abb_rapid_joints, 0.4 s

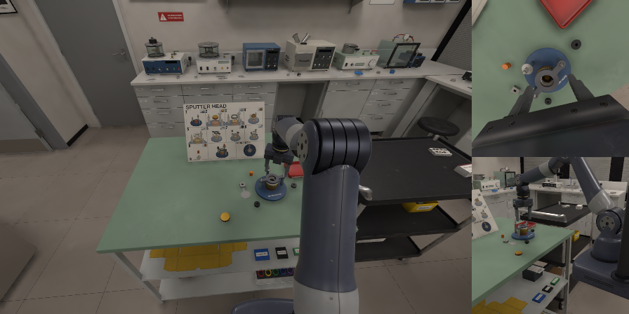R joints -1 43 66 -1 71 20, 596 10 118, 0 -1 -100, -32 -95 1, 71. Torso joints 499. Base. Head 2 40. Camera 26 157 674, 76 3 -65, 4 -100 0
MoveAbsJ [-1.2,43.3,65.9,-0.5,70.8,20.1], vmax, fine, tool0;
g_MoveTo 71.4;
Set_torso [499.4];
Set_base [0.0,0.0,0.0];
Set_head [2.5,40.3];

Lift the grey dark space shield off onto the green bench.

MoveAbsJ [-2.4,45.6,68.4,-0.4,66.0,31.3], vmax, fine, tool0;
